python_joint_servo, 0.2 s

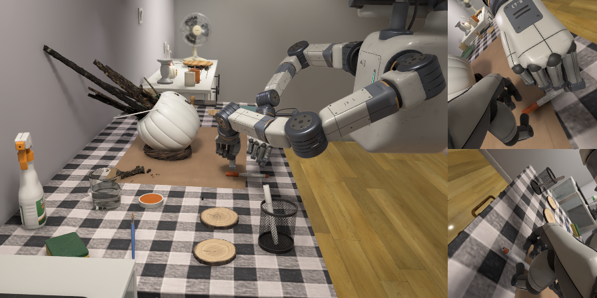R joints 81 70 -116 120 -87 25 128, 338 -143 36, 18 3 -98, 8 100 4, 14, tips 17 26 107, 17 68 108, 7 44 74, -10 40 66, -21 39 60. L joints 60 5 -74 66 84 -59 -46, 427 -132 38, 0 -4 -100, 9 100 -4, 14, tips 17 -27 106, 17 -68 108, 6 -43 74, -10 -40 66, -21 -39 60. Torso joints 527. Camera 539 1021 507, -7 -94 -33, -100 6 3
right.servo_j([1.417, 1.224, -2.021, 2.099, -1.510, 0.445, 2.241])
right.gripper.move(0.014)
right.move_thumb(0.017, 0.026, 0.107)
right.move_index(0.017, 0.068, 0.108)
right.move_middle(0.007, 0.044, 0.074)
right.move_ring(-0.010, 0.040, 0.066)
right.move_little(-0.021, 0.039, 0.060)
left.servo_j([1.043, 0.079, -1.287, 1.146, 1.471, -1.031, -0.802])
left.gripper.move(0.014)
left.move_thumb(0.017, -0.027, 0.106)
left.move_index(0.017, -0.068, 0.108)
left.move_middle(0.006, -0.043, 0.074)
left.move_ring(-0.010, -0.040, 0.066)
left.move_little(-0.021, -0.039, 0.060)
torso.move(0.527)

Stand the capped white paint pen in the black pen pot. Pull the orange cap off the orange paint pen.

right.servo_j([1.416, 1.223, -2.023, 2.100, -1.521, 0.443, 2.255])
right.gripper.move(0.015)
right.move_thumb(0.018, 0.026, 0.106)
right.move_index(0.017, 0.069, 0.108)
right.move_middle(0.007, 0.044, 0.073)
right.move_little(-0.022, 0.039, 0.059)
left.servo_j([1.041, 0.077, -1.284, 1.139, 1.475, -1.031, -0.811])
left.move_thumb(0.017, -0.026, 0.107)
left.move_middle(0.006, -0.044, 0.075)
left.move_little(-0.022, -0.039, 0.059)
